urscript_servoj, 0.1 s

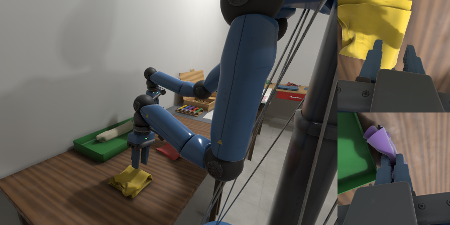R joints -4 36 70 -19 -104 -1, 644 -250 126, 3 -31 -95, -1 -95 31, 9. L joints -9 -5 117 -7 -112 1, 388 194 57, 0 12 -99, -9 -99 -12, 36. Torso joints 678. Base. Camera -2 626 456, 50 -80 -32, -84 -54 4
servoj([-0.0613, 0.6225, 1.2171, -0.3249, -1.8112, -0.0178]) # right
rq_move(232) # right
servoj([-0.1570, -0.0943, 2.0364, -0.1284, -1.9598, 0.0222]) # left
rq_move(158) # left
set_torso([0.678])
set_base([0.000, 0.000, 0.0000])

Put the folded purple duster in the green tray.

servoj([-0.1141, 0.6408, 1.1440, -0.3603, -1.7969, 0.0339]) # right
rq_move(243) # right
